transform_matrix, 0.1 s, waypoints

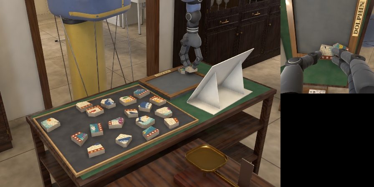R 744 -93 74, 0 0 -100, -96 29 0, 28, tips 0 -27 177, 15 21 179, -15 25 179. Camera 1422 -1536 710, -51 73 -46, 82 57 -2
matrix: -0.288 -0.958 0.002 0.744 -0.958 0.288 0.000 -0.093 -0.001 -0.002 -1.000 0.074; gripper: 0.028; thumb: 0.000 -0.027 0.177; index: 0.015 0.021 0.179; middle: -0.015 0.025 0.179

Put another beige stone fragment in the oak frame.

matrix: -0.295 -0.956 0.002 0.744 -0.956 0.295 0.000 -0.095 -0.001 -0.002 -1.000 0.073; gripper: 0.014; thumb: 0.000 -0.014 0.173; index: 0.015 0.013 0.176; middle: -0.015 0.014 0.176
